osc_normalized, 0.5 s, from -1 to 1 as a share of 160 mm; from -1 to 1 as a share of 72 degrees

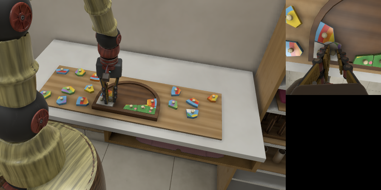R 459 22 53, 0 0 -100, 41 -91 0, 18. Base. Camera -235 -397 792, 69 28 -67, 42 -91 5

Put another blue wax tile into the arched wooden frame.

[0.093, -0.296, 0.219, -0.002, -0.001, -0.035, 0.59, 0.000, 0.000, 0.000]
